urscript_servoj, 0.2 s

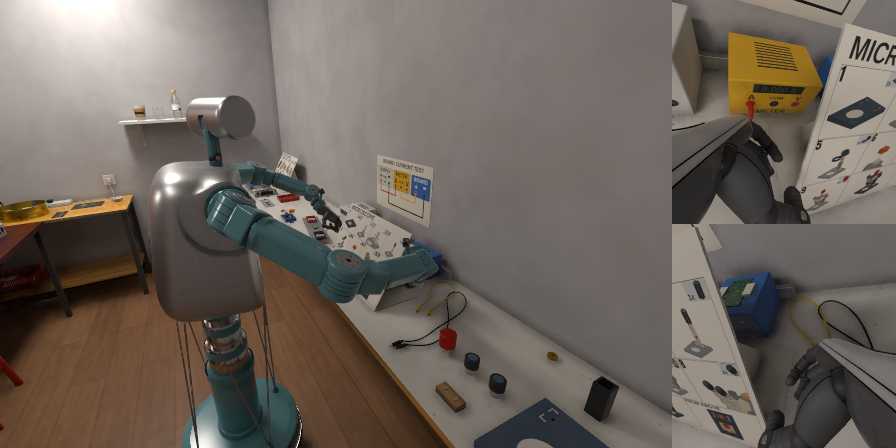R joints 63 49 -66 67 110 -56 29, 553 -246 116, -32 77 -56, 87 0 -50, 22, tips 17 21 107, 17 72 107, 6 44 74. L joints 86 52 -104 74 133 -42 24, 543 230 134, -33 -76 -55, -86 1 50, 22, tips 17 -21 107, 17 -72 108, 7 -43 74. Torso joints 308. Base. Camera -24 -1017 698, 40 85 -36, 90 -44 -4
servoj([1.0911, 0.8576, -1.1592, 1.1767, 1.9151, -0.9711, 0.4988]) # right
rq_move(198) # right
set_thumb([0.017, 0.021, 0.107]) # right
set_index([0.017, 0.072, 0.107]) # right
set_middle([0.006, 0.044, 0.074]) # right
servoj([1.4991, 0.9110, -1.8204, 1.2941, 2.3287, -0.7384, 0.4231]) # left
rq_move(198) # left
set_thumb([0.017, -0.021, 0.107]) # left
set_index([0.017, -0.072, 0.108]) # left
set_middle([0.007, -0.043, 0.074]) # left
set_torso([0.308])
set_base([0.000, 0.000, 0.0000])

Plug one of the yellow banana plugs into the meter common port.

servoj([1.0865, 0.8596, -1.1659, 1.2127, 1.8960, -0.9461, 0.5401]) # right
rq_move(197) # right
set_index([0.016, 0.072, 0.107]) # right
servoj([1.4409, 0.8568, -1.7827, 1.1768, 2.3588, -0.7639, 0.3487]) # left
set_middle([0.007, -0.043, 0.075]) # left
